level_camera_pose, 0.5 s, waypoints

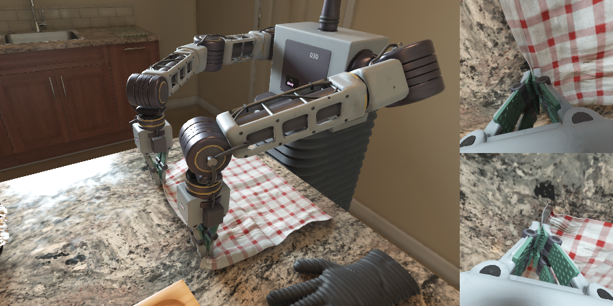R -176 474 670, 1 100 -1, 86 0 51, 2. L -41 474 438, -4 100 5, 86 1 52, 2. Camera 493, 2 51 86, 100 -3 0
R456619417501600499586500551002 L490618359496600505586501552002

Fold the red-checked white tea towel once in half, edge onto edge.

R458610419498600498586503551000 L492610361495600504586502552000
